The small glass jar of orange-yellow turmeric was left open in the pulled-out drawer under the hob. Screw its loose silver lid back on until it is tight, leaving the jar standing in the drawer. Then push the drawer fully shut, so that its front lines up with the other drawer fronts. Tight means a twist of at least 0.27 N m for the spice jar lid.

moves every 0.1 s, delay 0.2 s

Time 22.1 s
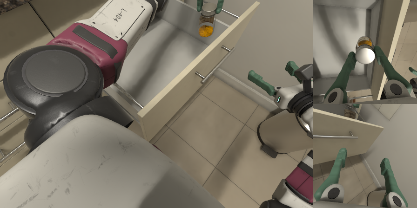C564 R585585323493533594596478515090e576607228 L548576380517599498589484458047e499544342

R494469525507500493500 L523464481498503492500
R494472522506499494500 L529475474496504491500
R494476518505499495500 L533484470495504491500
R496483513504500496500 L532493471495504493500
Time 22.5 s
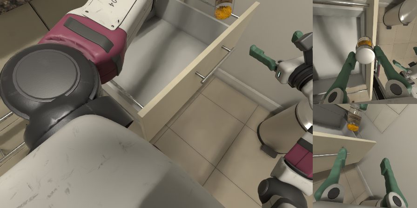C564 R582571334495524597593467513090e575601240 L555557375528596495585473455047e502531340

R497489508 L528498474495503494500
R499494504501500499500 L520501480495502495500
L512502487497502497500
L505501494
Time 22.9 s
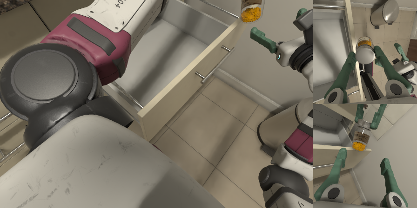C564 R580563341495519598591461512090e575596247 L569553363538592487579461453047e508531336

hold
L500499500500500499500
hold
hold
